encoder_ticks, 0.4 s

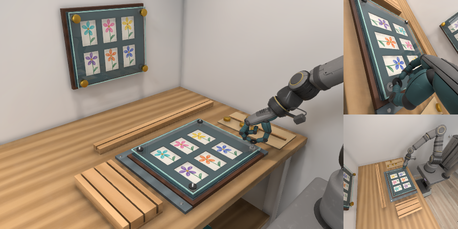R joints 115 32 84 135 6 27 -76, 366 -97 54, 1 0 -100, 83 56 0, 8, tips 15 24 91, 15 52 92, 5 37 55. Torso joints 532. Base. Camera 12 585 511, 64 -62 -45, -68 -73 2
3352,2413,3002,3589,2120,2350,1188,8,15,24,91,15,52,92,5,37,55,532,0,0,2048

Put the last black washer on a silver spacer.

3316,2427,2959,3589,2109,2329,1182,0,15,28,90,16,48,90,5,37,55,532,0,0,2048
